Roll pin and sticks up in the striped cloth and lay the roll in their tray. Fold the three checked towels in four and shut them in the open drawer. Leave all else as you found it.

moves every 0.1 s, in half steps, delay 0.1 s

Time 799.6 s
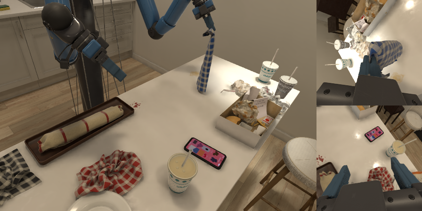C538 R475586394572569494531459414094e411601452 L573578503555575465423563514004e504601548

R496476496498508496500 L521484547509506487500
R496482496498506496500 L516490533506504492500
L507496518504502496500
hold
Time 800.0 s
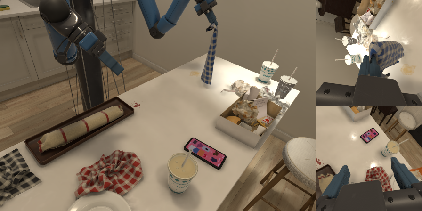C538 R474582394573567490526458413094e411600451 L576576510559573466428567519004e506601551

hold
hold
hold
hold
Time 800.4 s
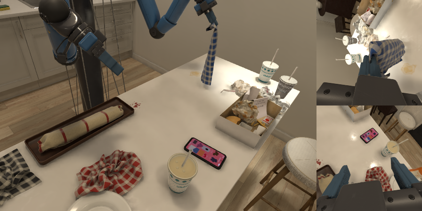C538 R474583393573567490526458413094e411600451 L576576510559574467428567520004e506601551

hold
hold
hold
hold
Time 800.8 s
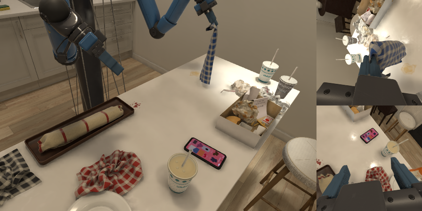C538 R474583394573567490526458413094e411600451 L576576510559574467428567520004e506601551

hold
hold
hold
hold
